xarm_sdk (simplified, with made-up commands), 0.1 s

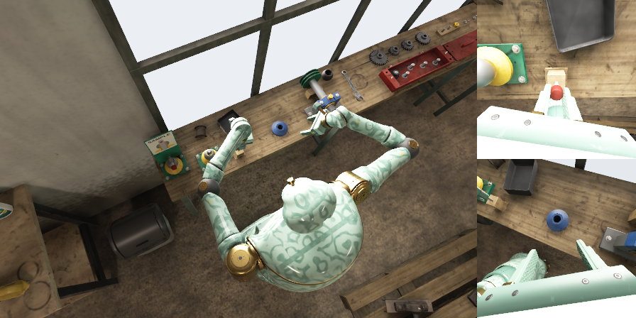R 405 -359 165, 42 24 -87, 49 -87 -1, 76. L 507 -44 89, -1 0 -100, -34 -94 1, 22. Base. Camera 107 278 1355, 26 -21 -94, -54 -84 4
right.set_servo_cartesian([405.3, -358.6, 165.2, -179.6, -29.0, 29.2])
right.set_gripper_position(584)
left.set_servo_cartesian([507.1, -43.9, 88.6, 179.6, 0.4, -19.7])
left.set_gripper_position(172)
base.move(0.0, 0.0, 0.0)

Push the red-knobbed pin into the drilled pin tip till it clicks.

right.set_servo_cartesian([405.0, -358.4, 165.4, -179.6, -29.0, 29.2])
left.set_servo_cartesian([506.3, -43.0, 125.1, 180.0, -1.5, -19.2])
left.set_gripper_position(97)
base.move(-0.1, 0.1, 0.0)
